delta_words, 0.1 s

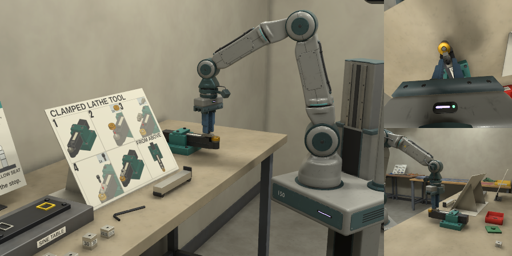R 60 441 1726, 0 100 0, -69 0 -73, 21. Base. Camera 1388, 0 25 97, 100 0 0

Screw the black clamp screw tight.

R up 1 close 21 B500500500
